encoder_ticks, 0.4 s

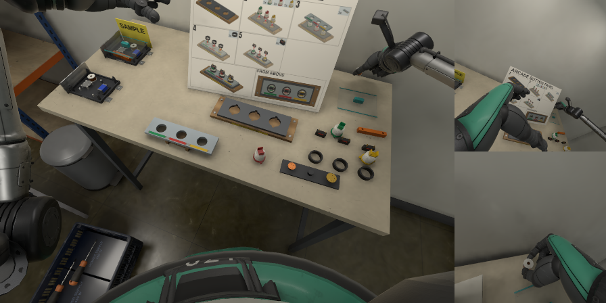R joints 49 62 -55 73 35 -46 97, 616 -509 59, 41 20 -89, 46 -89 2, 7, tips 15 31 124, 15 63 125, 6 44 70, -10 41 63, -22 39 57. L joints 37 13 -5 106 68 -80 47, 517 42 337, -20 -91 -36, -98 19 7, 96, tips 15 12 123, 21 -106 124, 4 -106 125, -13 -107 122, -28 -104 102. Torso joints 285. Base. Camera 107 -10 523, 50 -8 -86, -14 -99 1
2602,2756,1424,2882,2443,1526,3154,7,15,31,124,15,63,125,6,44,70,-10,41,63,-22,39,57,2472,2200,1992,3257,2827,1136,2587,96,15,12,123,21,-106,124,4,-106,125,-13,-107,122,-28,-104,102,285,0,0,2048

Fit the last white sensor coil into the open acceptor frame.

2508,2933,1447,3158,2435,1487,3296,4,15,33,123,16,60,124,6,44,71,-10,41,63,-21,39,57,2472,2201,1992,3258,2827,1136,2588,96,15,12,123,21,-106,124,4,-106,125,-13,-107,122,-28,-104,102,285,0,0,2048
